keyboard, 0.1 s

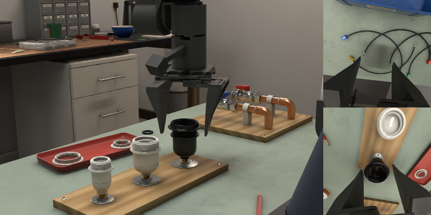R 32 213 738, 0 100 0, -96 0 26, 70. L -377 175 416, 4 100 -2, -71 1 -71, 75. Camera 288, 0 24 97, 100 2 0

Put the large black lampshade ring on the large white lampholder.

R> e1
